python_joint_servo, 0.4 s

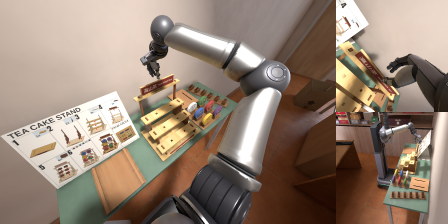R joints 159 55 39 92 -78 -73 22, 510 -307 357, -6 -17 -98, 100 -2 -5, 22, tips 13 22 105, 20 57 106, 6 56 105, -9 34 55. Torso joints 738. Base. Head -39 47. Camera 112 -53 611, 53 -44 -73, -63 -77 0
arm.servo_j([2.783, 0.960, 0.681, 1.608, -1.364, -1.278, 0.391])
arm.gripper.move(0.022)
arm.move_thumb(0.013, 0.022, 0.105)
arm.move_index(0.020, 0.057, 0.106)
arm.move_middle(0.006, 0.056, 0.105)
arm.move_ring(-0.009, 0.034, 0.055)
torso.move(0.738)
base.move(0.000, 0.000, 0.000)
head.move(-0.688, 0.813)

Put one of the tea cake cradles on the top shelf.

arm.servo_j([2.789, 0.937, 0.691, 1.570, -1.339, -1.299, 0.368])
arm.move_thumb(0.013, 0.023, 0.105)
